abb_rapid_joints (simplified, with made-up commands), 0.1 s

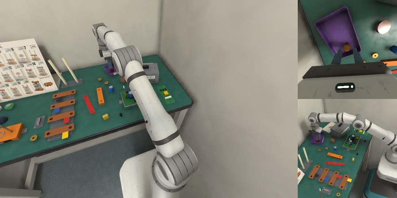R joints -11 54 43 0 82 -79, 769 134 64, 1 0 -100, -100 0 -1, 35. Torso joints 348. Camera -3 124 554, 60 -22 -77, -34 -94 0
MoveAbsJ [-10.8,54.5,43.2,-0.4,81.8,-78.9], v10, fine, tool0;
g_MoveTo 35.3;
Set_torso [347.6];

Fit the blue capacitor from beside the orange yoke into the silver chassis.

MoveAbsJ [-11.9,46.8,53.8,-0.4,79.0,-77.9], v500, fine, tool0;
